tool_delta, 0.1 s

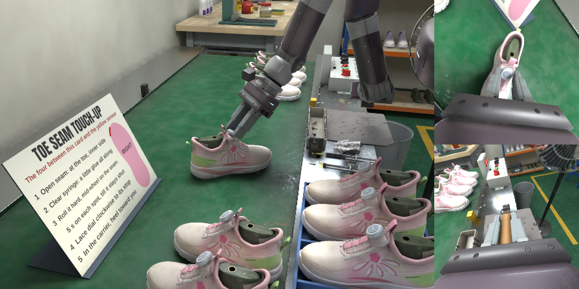R 451 400 1109, 24 41 88, 97 -2 -26, 22. L 46 411 876, -58 79 -17, -44 -13 89, 27. Base. Camera 512, 0 46 89, 100 0 0

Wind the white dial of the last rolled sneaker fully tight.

R500500500500500500490 L500501500500500558494
